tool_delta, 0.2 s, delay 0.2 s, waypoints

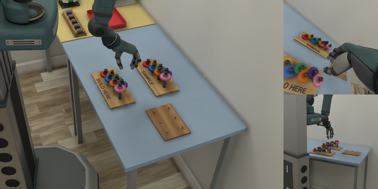R -10 930 1199, 1 100 0, 97 -1 24, 30, tips 15 24 124, 24 69 126, 7 69 125. Base. Camera 1096, 4 67 74, 100 -6 0

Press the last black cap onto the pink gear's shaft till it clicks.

R504503501500501500501t500500500i500500500m500500500 B500500500
